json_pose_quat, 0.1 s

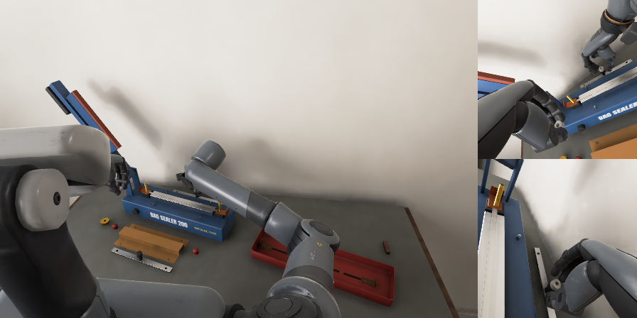R 662 46 53, 5 2 -100, 83 55 6, 26, tips 17 26 123, 25 68 125, 6 68 124, -13 40 66. L 518 220 162, 4 0 -100, -100 6 -4, 8, tips 17 -34 123, 25 -59 125, 6 -59 124, -13 -41 61. Camera -93 -185 673, 83 9 -55, 10 -99 -2
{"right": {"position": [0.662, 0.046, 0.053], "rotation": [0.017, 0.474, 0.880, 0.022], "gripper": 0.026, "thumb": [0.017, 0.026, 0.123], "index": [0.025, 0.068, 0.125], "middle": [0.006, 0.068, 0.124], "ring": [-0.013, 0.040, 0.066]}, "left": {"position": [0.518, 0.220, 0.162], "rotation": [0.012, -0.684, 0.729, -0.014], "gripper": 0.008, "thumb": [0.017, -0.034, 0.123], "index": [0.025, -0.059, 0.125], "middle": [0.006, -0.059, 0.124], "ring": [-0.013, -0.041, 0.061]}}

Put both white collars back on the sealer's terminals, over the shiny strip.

{"right": {"position": [0.662, 0.045, 0.052], "rotation": [0.018, 0.474, 0.880, 0.022], "gripper": 0.024, "thumb": [0.017, 0.027, 0.123], "index": [0.025, 0.065, 0.125], "middle": [0.006, 0.066, 0.124]}, "left": {"gripper": 0.000, "thumb": [0.017, -0.038, 0.122], "index": [0.025, -0.058, 0.125], "middle": [0.006, -0.057, 0.124], "ring": [-0.013, -0.041, 0.060]}}
